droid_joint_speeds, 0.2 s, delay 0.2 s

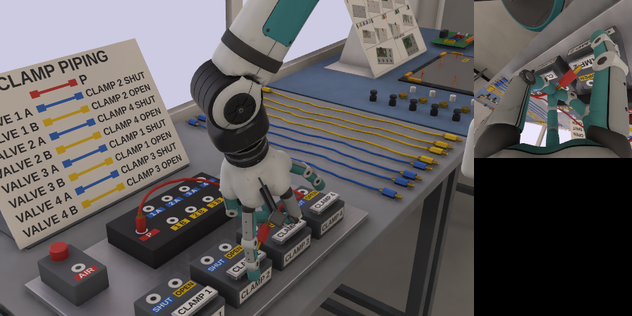R joints -48 41 107 -20 52 64, 399 282 108, 0 -40 -92, 100 0 0, 0, tips 0 -6 132, 89 -29 145, 5 7 132, -6 7 133, -88 -28 145. Torso joints 802. Base. Camera -2 843 558, 57 -69 -45, -77 -64 -1

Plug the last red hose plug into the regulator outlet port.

[0.00, -0.12, 0.03, 0.02, 0.09, -0.04, 1.00, 0.000, 0.000, 0.000, 0.000, 0.000, 0.000, 0.000, 0.000, 0.000, 0.000, 0.000, 0.000, 0.000, 0.000, 0.000, 0.000, 0.000, 0.000, 0.00]
